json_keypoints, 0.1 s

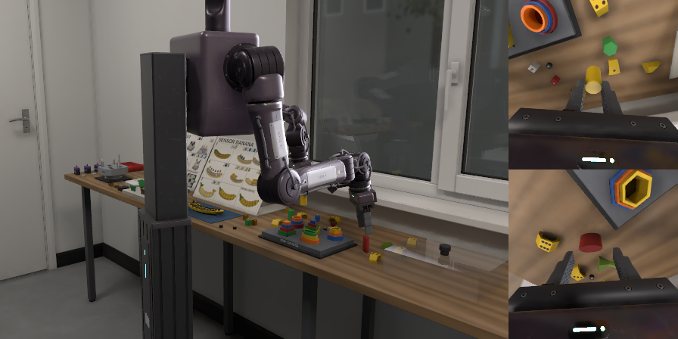R 498 -129 80, 17 -6 -98, 35 94 0, 60. L 477 208 123, 18 -1 -98, 9 100 0, 25. Base. Camera -483 -1344 556, 43 88 -19, 90 -44 1
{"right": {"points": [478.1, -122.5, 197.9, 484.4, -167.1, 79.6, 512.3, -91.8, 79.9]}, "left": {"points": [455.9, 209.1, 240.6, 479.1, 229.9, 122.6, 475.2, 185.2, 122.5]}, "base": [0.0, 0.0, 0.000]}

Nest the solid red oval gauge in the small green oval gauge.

{"right": {"points": [480.8, -126.2, 195.2, 486.3, -171.0, 77.0, 515.4, -96.2, 77.3]}, "left": {"points": [420.2, 171.2, 240.9, 442.8, 177.6, 122.8, 439.3, 157.9, 122.7]}, "base": [0.0, 0.1, 0.000]}
